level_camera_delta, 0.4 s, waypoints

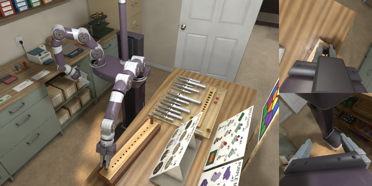R -445 996 1402, 69 68 25, 34 0 -94, 94. L -187 993 608, -12 89 -43, -96 0 26, 21. Base. Camera 1147, 0 63 77, 100 0 0

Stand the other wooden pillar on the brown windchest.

R500500500 L500538500500500500488 B500500500
